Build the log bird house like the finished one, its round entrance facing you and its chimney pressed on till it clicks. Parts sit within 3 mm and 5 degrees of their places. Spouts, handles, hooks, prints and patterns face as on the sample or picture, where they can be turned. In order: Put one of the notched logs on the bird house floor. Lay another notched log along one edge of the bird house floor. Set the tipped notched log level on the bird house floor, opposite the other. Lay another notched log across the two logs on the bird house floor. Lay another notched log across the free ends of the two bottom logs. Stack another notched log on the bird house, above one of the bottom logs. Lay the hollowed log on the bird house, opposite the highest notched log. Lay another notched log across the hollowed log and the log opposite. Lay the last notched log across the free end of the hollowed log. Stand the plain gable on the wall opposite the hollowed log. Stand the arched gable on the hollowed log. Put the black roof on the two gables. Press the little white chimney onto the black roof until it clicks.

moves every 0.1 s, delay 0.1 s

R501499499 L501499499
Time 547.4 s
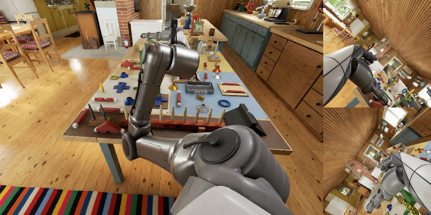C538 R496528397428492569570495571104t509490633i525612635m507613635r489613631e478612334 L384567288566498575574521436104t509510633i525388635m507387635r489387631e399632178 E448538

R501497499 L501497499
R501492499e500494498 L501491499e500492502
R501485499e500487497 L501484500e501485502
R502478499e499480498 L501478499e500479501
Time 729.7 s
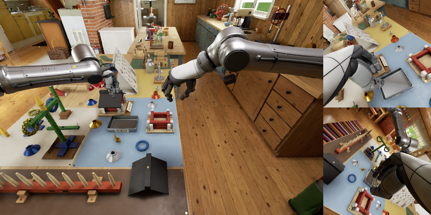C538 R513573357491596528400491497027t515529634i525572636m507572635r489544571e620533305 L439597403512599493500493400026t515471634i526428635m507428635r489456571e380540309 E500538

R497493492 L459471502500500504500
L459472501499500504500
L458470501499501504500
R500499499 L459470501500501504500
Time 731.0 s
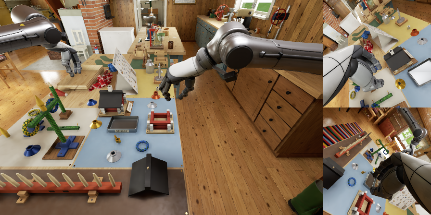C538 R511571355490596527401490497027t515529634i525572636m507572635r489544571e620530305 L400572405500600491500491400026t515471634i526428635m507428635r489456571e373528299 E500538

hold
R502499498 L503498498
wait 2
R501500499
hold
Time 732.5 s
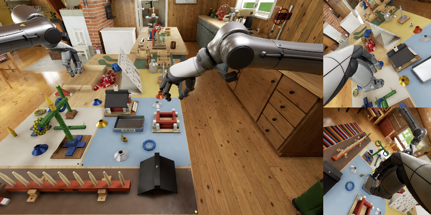C538 R512571354490596527401490497027t515529634i525572636m507572635r489544571e620530304 L401571405500600491500491400026t515471634i526428635m507428635r489456571e372528299 E500538

B495540500
B494544500
B493548501
B492552501
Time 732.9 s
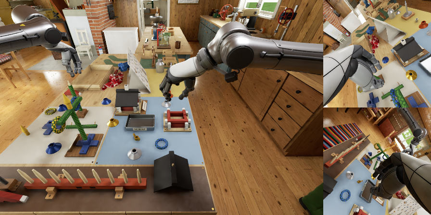C538 R512571354490596527401490497027t515529634i525572636m507572635r489544571e620530304 L401571405500600491500491400026t515471634i526428635m507428635r489456571e372528299 E500538

B492555501
B492558500
B491561500
B491563501
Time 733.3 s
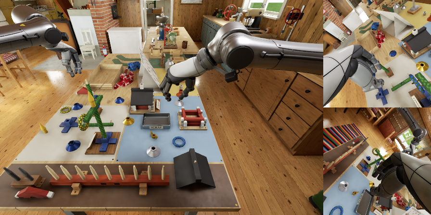C538 R512571355490596527401490497027t515529634i525572636m507572635r489544571e620530304 L401571405500600491500491400026t515471634i526428635m507428635r489456571e372528299 E500538

B491565501
B490568501
B490569501
B490570501
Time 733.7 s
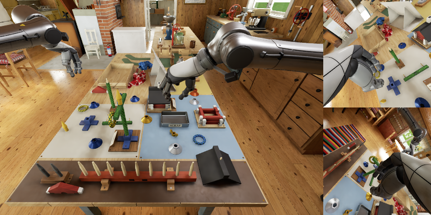C538 R512571354490596527401490497027t515529634i525572636m507572635r489544571e620530304 L401572405500600491500491400026t515471634i526428635m507428635r489456571e373528299 E500538

B490571500
B490571500
B489572501
B489571501
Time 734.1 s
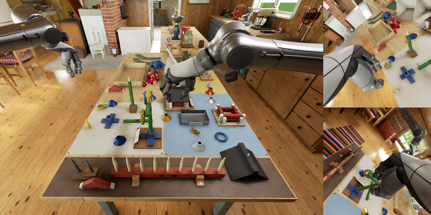C538 R512571355490596527401490497027t515529634i525572636m507572635r489544571e620530304 L401572405500600491500491400026t515471634i526428635m507428635r489456571e373528299 E500538

B490572500
B490570501
B490569501
B490568501
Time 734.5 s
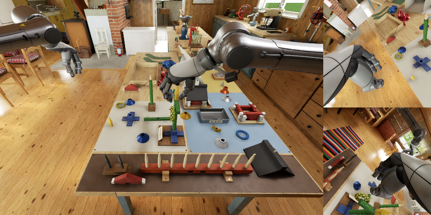C538 R512571355490596527401490497027t515529634i525572636m507572635r489544571e620530304 L401572405500600491500491400026t515471634i526428635m507428635r489456571e373528299 E500538

B491567500
B491564500
B491561501
B491559501
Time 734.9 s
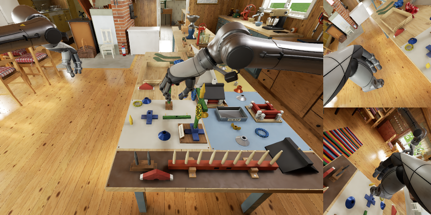C538 R512571355490596527401490497027t515529634i525572636m507572635r489544571e620530304 L401572405500600491500491400026t515471634i526428635m507428635r489456571e373528299 E500538

B492556500
B493552500
B493549501
B493545501
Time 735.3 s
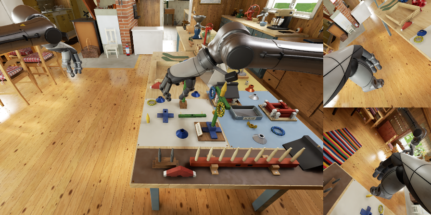C538 R512571355490596527401490497027t515529634i525572636m507572635r489544571e621531305 L401572405500600491500491400026t515471634i526428635m507428635r489456571e373528299 E500538

B494541500
B495537500
B496533500
B496528500
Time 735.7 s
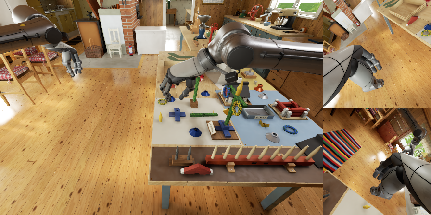C538 R512571355490596527401490497027t515529634i525572636m507572635r489544571e621531304 L401572405500600491500491400026t515471634i526428635m507428635r489456571e373528299 E500538

B496523500
B497519501
B498514501
B499509500
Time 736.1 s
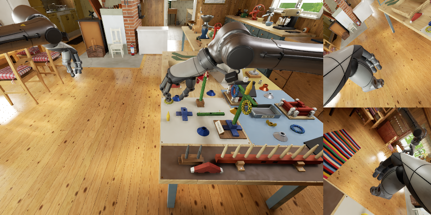C538 R512571355490596527401490497027t515529634i525572636m507572635r489544571e621531304 L401572405500600491500491400026t515471634i526428635m507428635r489456571e373528299 E500538

hold
B500502497
B500506492
B500512485
